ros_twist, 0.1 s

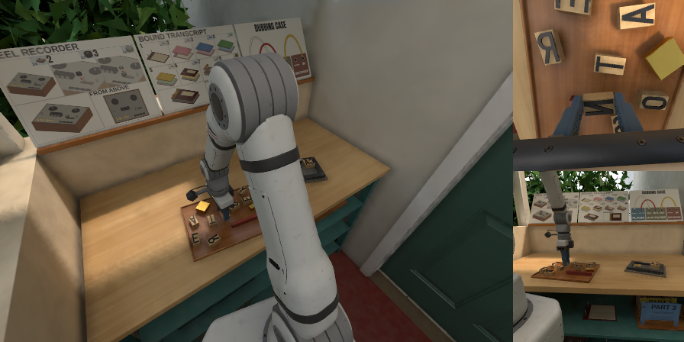R 483 85 59, 1 0 -100, 96 27 1, 41. Base. Camera 2 123 695, 69 -24 -68, -33 -94 0

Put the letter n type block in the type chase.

twist: {linear: {x: 0.073, y: -0.171, z: 0.059}, angular: {x: 0.00, y: -0.01, z: -0.13}}
gripper: {position: 0.035}
cmd_vel: {linear: {x: 0.000, y: 0.000}, angular: {z: 0.00}}
